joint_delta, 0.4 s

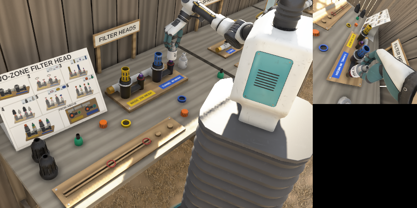R joints 31 46 65 75 -93 -71, 471 -483 183, -1 1 -100, 52 85 1, 20, tips 17 28 124, 24 63 125, 7 64 125, -10 43 56, -22 42 51. Torso joints 460. Base. Camera -16 839 987, 29 -70 -65, -90 -43 6

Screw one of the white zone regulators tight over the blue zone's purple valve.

R506494492487500492485t503526490i498487495m499487495r500500500l501500500 B500500500
